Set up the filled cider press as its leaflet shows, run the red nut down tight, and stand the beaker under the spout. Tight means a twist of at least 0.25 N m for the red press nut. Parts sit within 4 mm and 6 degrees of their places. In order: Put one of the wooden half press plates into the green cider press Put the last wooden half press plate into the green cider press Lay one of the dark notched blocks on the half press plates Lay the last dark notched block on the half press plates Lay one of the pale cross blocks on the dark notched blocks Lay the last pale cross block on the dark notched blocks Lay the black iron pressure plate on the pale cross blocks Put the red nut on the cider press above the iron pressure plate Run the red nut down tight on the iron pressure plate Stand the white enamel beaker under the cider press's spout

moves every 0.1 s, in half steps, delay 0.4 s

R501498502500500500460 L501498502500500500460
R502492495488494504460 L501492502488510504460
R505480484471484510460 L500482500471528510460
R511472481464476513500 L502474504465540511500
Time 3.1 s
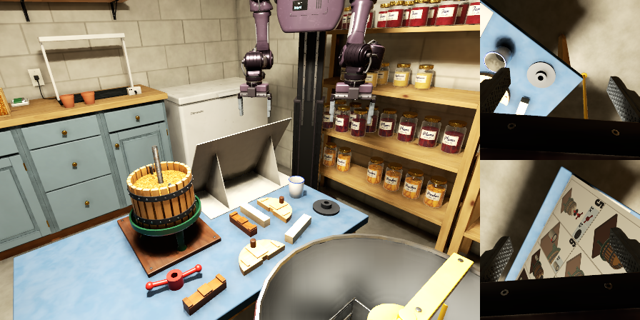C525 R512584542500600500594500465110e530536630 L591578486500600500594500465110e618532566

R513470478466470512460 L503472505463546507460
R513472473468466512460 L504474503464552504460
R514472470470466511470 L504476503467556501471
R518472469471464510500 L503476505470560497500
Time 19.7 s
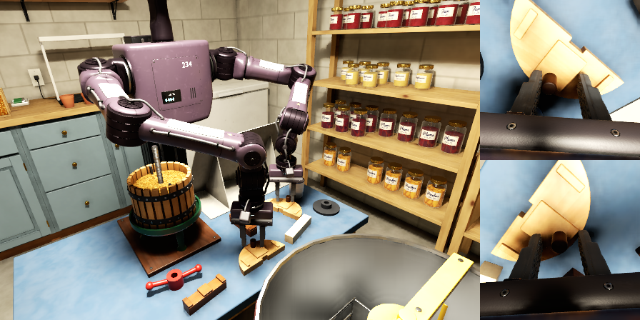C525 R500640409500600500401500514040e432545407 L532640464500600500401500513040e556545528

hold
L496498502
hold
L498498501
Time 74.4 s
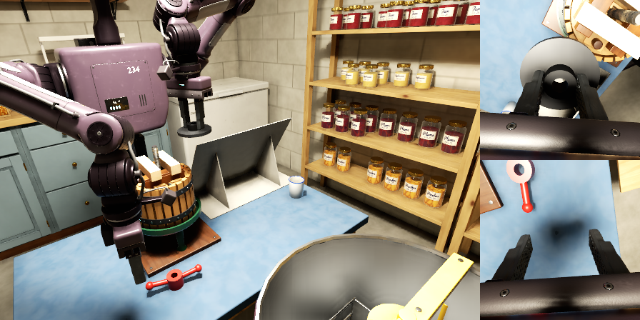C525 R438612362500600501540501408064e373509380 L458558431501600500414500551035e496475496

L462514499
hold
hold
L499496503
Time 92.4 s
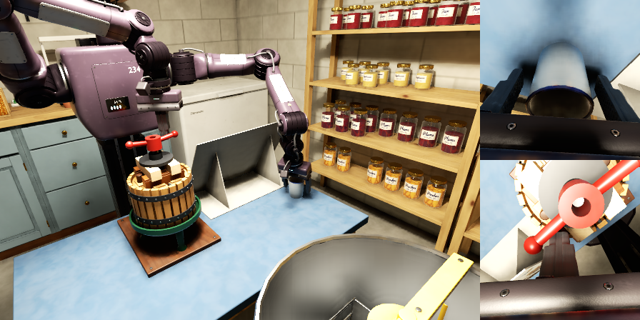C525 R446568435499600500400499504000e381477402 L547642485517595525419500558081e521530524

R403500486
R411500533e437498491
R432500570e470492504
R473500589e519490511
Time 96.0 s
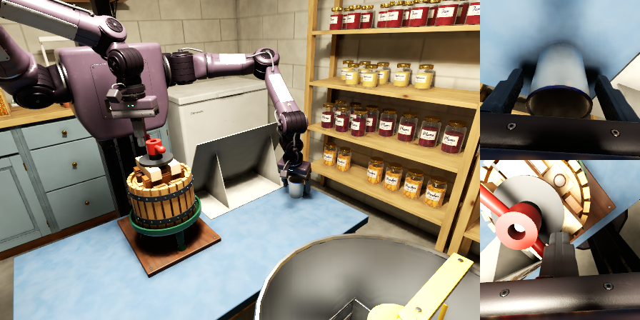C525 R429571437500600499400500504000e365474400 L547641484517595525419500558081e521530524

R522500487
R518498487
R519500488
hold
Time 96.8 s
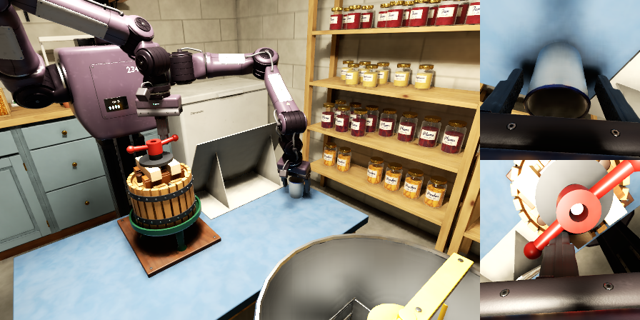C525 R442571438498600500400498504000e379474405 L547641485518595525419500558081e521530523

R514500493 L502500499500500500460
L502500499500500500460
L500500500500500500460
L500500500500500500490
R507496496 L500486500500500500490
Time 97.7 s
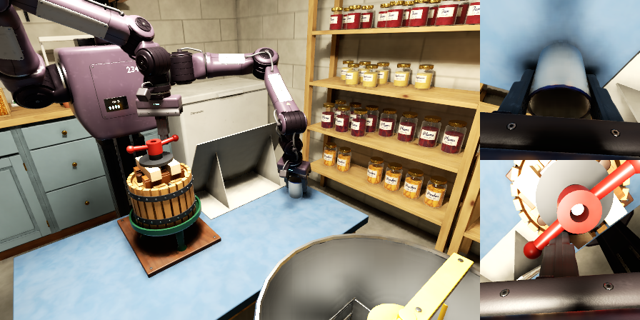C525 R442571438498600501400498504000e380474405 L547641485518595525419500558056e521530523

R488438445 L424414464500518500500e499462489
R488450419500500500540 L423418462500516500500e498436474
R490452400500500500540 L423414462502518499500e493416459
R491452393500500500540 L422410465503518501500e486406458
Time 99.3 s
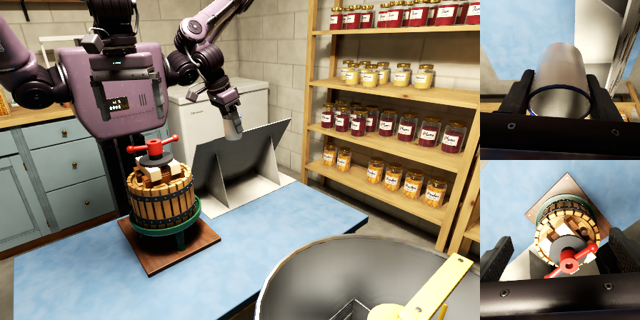C525 R438542400500600500400500504110e361465410 L488566457528595513456501590056e496472511

hold
hold
hold
L496498502
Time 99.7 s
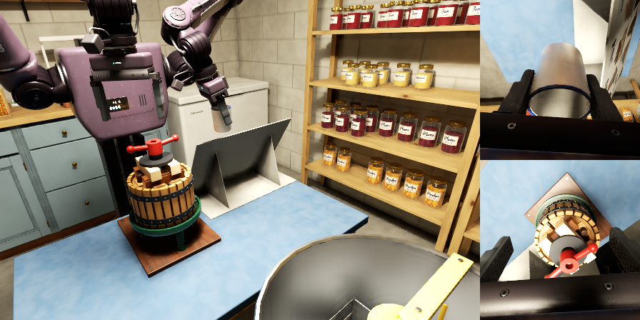C525 R438542400500600500400500504110e361465410 L484562454528595513459500591056e493470510

B495499500
B484496500
R494498505499500498500 B470493500
B459491500
B450489500
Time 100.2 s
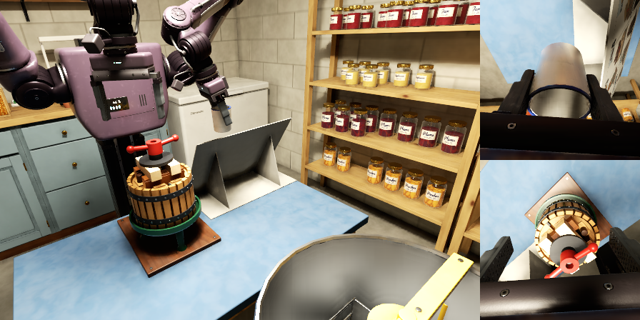C525 R438542400500600500400500504110e360465411 L484562454528595513459499591056e492470510

B444487501
B441487501
B443487501
B447488500
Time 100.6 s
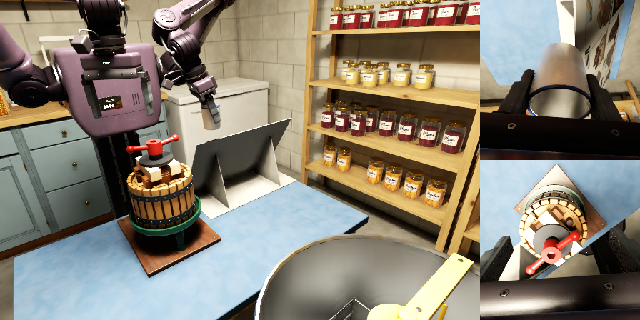C525 R427542410500600500400500504110e351465418 L473562464528595513459499591056e484470518

B454490500
B464492500
B475494501
B488497500
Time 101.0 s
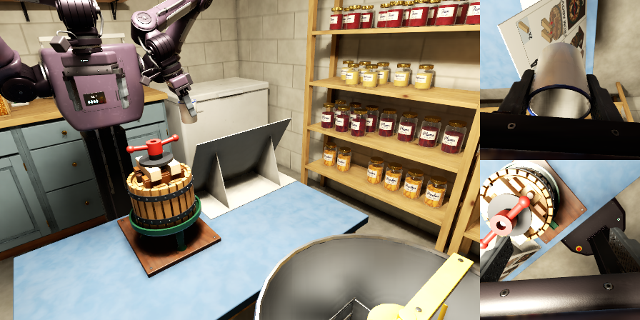C525 R407542429500600500400500504110e332465436 L453562483528595513459500591056e464470536

hold
hold
hold
hold
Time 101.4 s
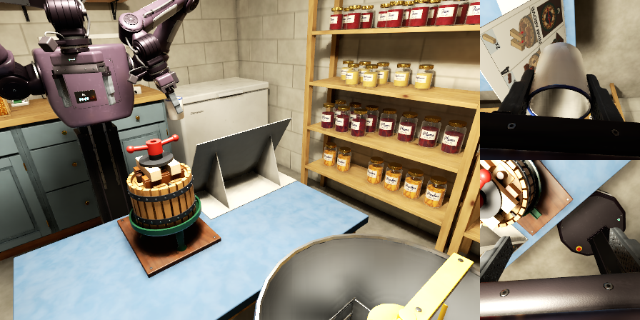C525 R396542439501600500400501504110e320466447 L442562493528595513459500591056e452470547

hold
hold
hold
hold
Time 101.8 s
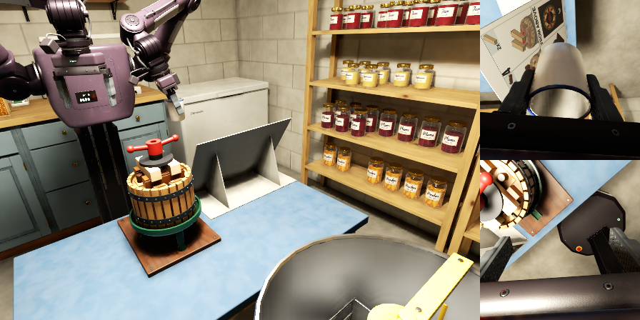C525 R397543437500600500400500504110e319466448 L443563492527595513459499591056e451470547

hold
L493518490
L485542479
L475564468500502500500
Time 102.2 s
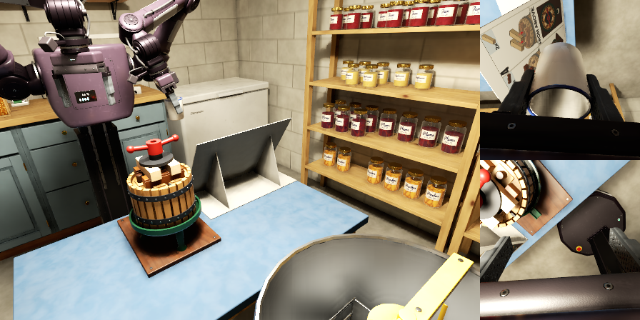C525 R397542438500600500400500504110e319465448 L443562492528595513459500591056e451470548

L467582461500508500500
L461592462498526501500
L456596466497542499500e486530413
L451596473497550499500e476532411
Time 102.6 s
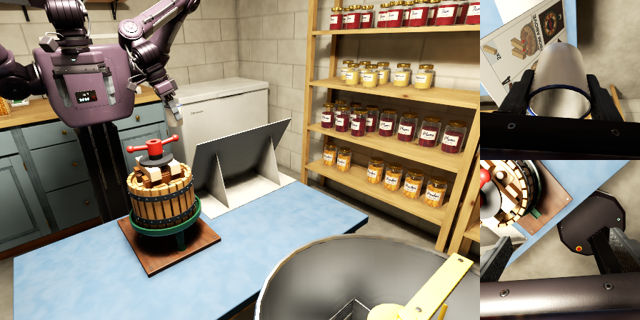C525 R397542438500600500400500504110e319465448 L441569489528595513459499591056e452471542

L445596478498552501500e474540412
L444596481498552501500
L445596478498552501500
L448596477498552501500
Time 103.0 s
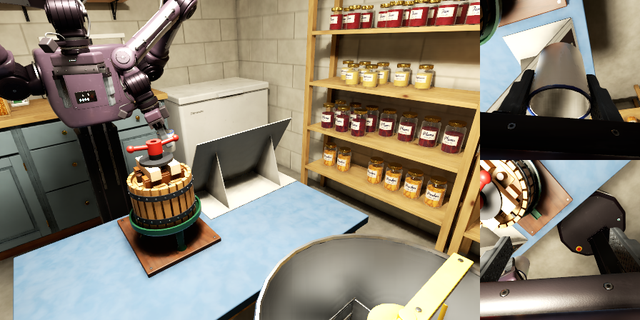C525 R397542438500600500400500504110e319465448 L432590480531595507481499598056e450477522

L451596473498550501500
L460590469498548501500e473576442
L469580464500542500500e495582458
L481558467500526500500e508570476
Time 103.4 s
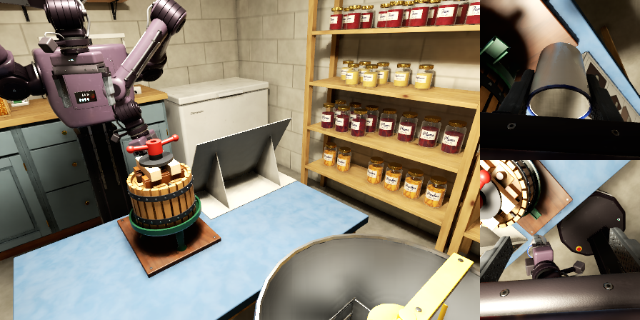C525 R396542438500600500400500504110e319465448 L420612475530595494520500598056e443488502

L495538476e513554489
L501518488e513530498
L499502498
hold
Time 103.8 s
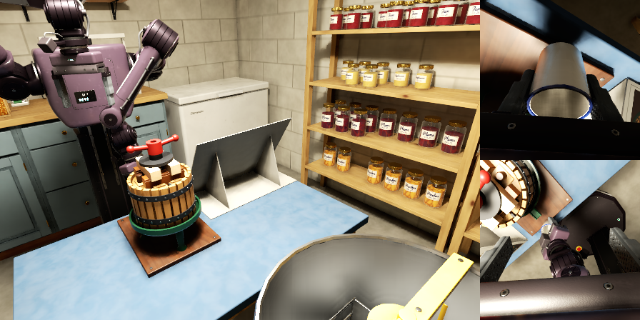C525 R396542438500600500400500504110e319465448 L412633467526595484552500586056e438508488

hold
hold
hold
L501500502
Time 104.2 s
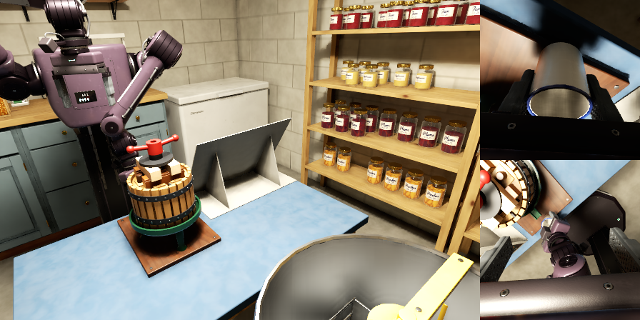C525 R396542438500600500400500504110e319465448 L412635465526595484552500585056e439512488

L502500504
hold
hold
hold
L513502485
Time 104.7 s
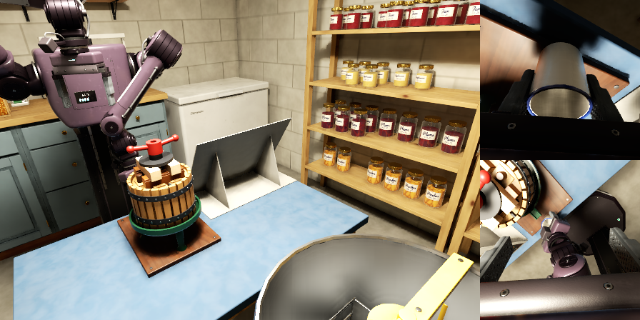C525 R396542438500600500400500504110e319465448 L412635465526595484552500585056e439512488

L526504467
L529504463
L526504467
L518506478
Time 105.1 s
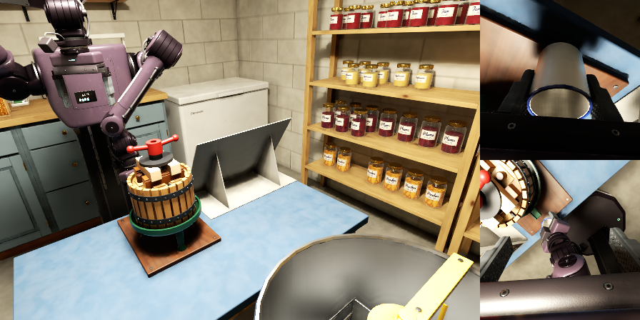C525 R396542438500600500400500504110e319465448 L413636464526595484552500585056e440512488

L510508488497500499500e513518503
L503504496
hold
L500504500
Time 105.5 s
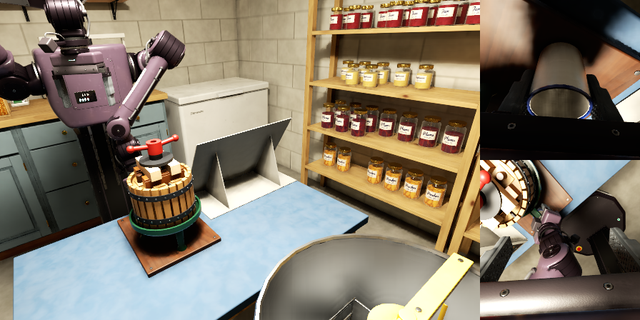C525 R397542438500600500400500504110e319465448 L419637457526595484552500585056e441512489

hold
L501504502500500500527
hold
hold
hold
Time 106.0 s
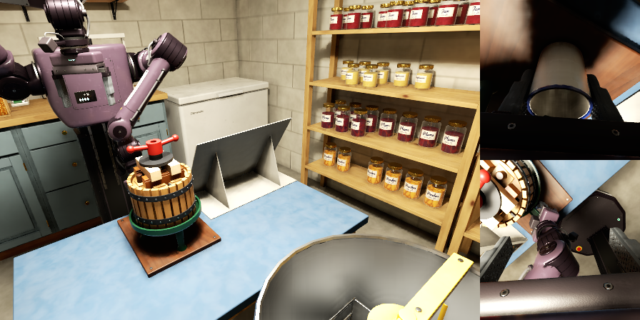C525 R396542438500600500400500504110e319465448 L419637456527595483552500585056e442514489

hold
hold
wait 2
L495498503
L481492512
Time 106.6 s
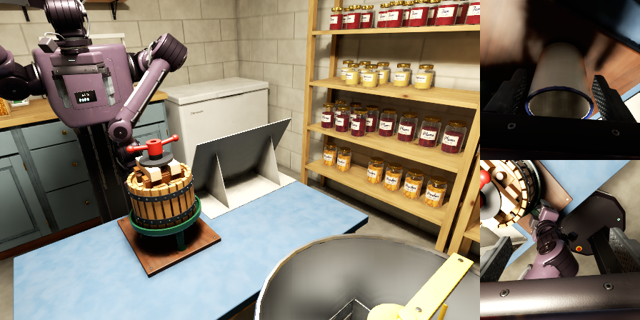C525 R397542438500600500400500504110e319466448 L419638456527595484552500585081e442514489

L465486524500500500527
L454480529
L449480532
L456482529
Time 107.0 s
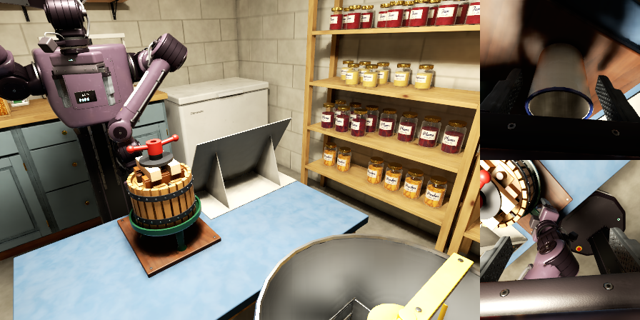C525 R396542438500600500400500504110e319465448 L419638456527595484552500585083e442514489

L468486521
L483494511
L496498506
hold
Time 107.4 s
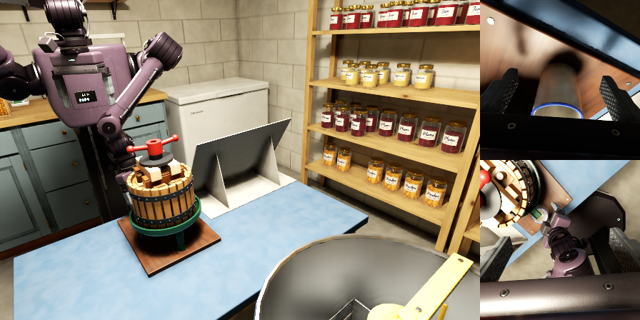C525 R396542438500600500400500504110e319465448 L408634463527595483552500585107e437513486

hold
hold
hold
hold
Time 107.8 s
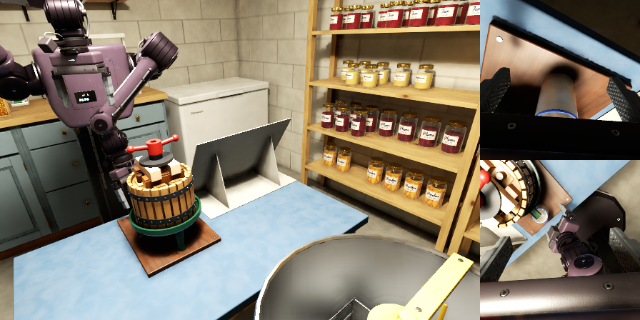C525 R396542438500600500400500504110e319465448 L405633465527595484552500585110e436513486

hold
hold
hold
hold
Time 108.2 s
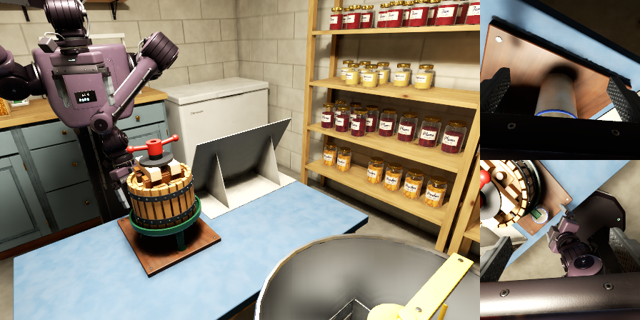C525 R396542438500600500400500504110e319465448 L405632465527595484552500585110e436513486

hold
hold
hold
hold
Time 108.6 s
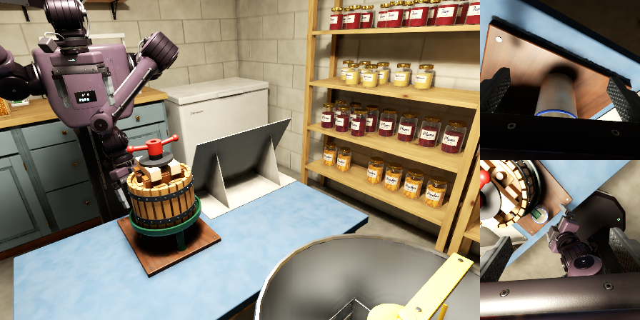C525 R396542438500600500400500504110e319465448 L405632464527595484552500585110e436513486

done
